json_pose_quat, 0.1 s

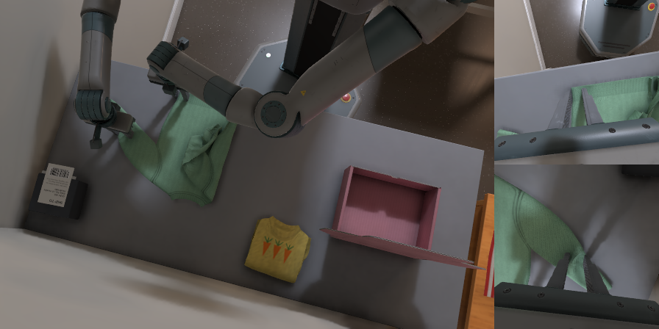R 600 -349 14, 0 0 -100, 27 -96 0, 32. L 410 -261 14, 0 0 -100, -26 96 0, 24. Base. Camera 692 144 1245, -16 -9 -98, -51 86 0
{"right": {"position": [0.600, -0.349, 0.014], "rotation": [0.000, 0.991, 0.135, 0.001], "gripper": 0.032}, "left": {"position": [0.410, -0.261, 0.014], "rotation": [0.001, -0.133, 0.991, -0.001], "gripper": 0.024}, "base": [0.000, 0.000, 0.000]}

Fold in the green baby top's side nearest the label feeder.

{"right": {"position": [0.599, -0.345, 0.012], "rotation": [0.000, 0.991, 0.135, 0.000], "gripper": 0.027}, "left": {"position": [0.410, -0.259, 0.012], "rotation": [0.000, -0.134, 0.991, 0.000], "gripper": 0.021}}
